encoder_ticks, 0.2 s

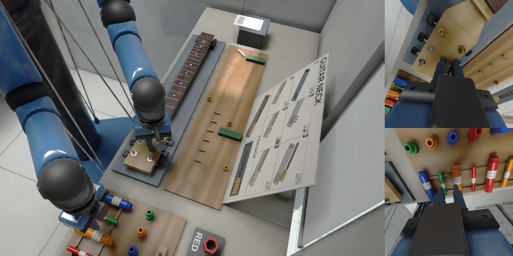R joints 35 2 109 0 -111 -35, 373 -425 83, 0 0 -100, -1 -100 0, 23. L joints -49 26 71 0 -97 167, 413 -174 58, 0 0 -100, 89 46 0, 20. Torso joints 725. Base. Camera 631 -537 742, -16 55 -82, 94 33 3
2452,2071,3286,2048,786,1654,23,1485,2342,2858,2049,945,3950,20,725,0,0,2048

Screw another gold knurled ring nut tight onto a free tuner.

2452,2071,3286,2048,786,1654,23,1486,2342,2858,2049,945,3949,0,725,0,0,2048
